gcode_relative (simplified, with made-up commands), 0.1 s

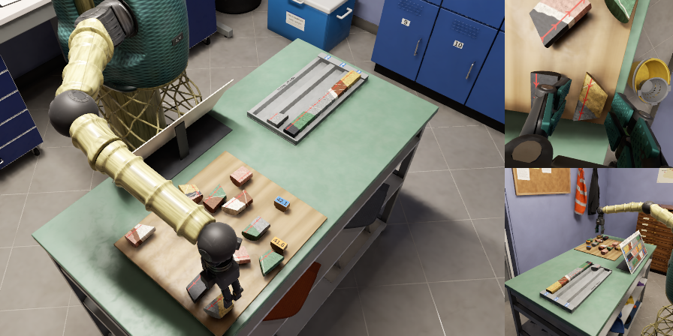R 871 -676 91, 0 1 -100, 97 -25 0, 59. Base. Camera 1223 -1081 1210, -35 54 -77, 84 54 0

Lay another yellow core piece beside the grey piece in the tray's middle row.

G91 G1 X0.5 Y-2.6 Z-2.4
